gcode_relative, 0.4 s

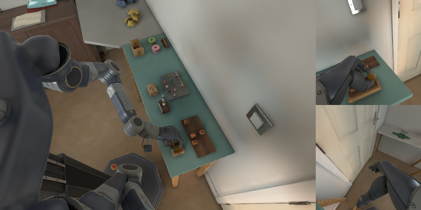R 345 -328 239, 41 27 -87, 19 -96 -20, 96, tips 15 -12 123, 21 106 124, 4 106 125, -13 107 122, -28 104 102. L 382 -15 64, 19 -39 -90, -98 1 -21, 8, tips 15 -29 124, 16 -61 125, 7 -45 62, -10 -42 56, -22 -42 51. Base. Camera 281 -225 855, 10 49 -86, 94 -32 -8

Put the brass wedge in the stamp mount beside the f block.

T2 G91 G1 X0.2 Y1.9 Z-1.8 A0.1 B0.0 C0.2 S0.0
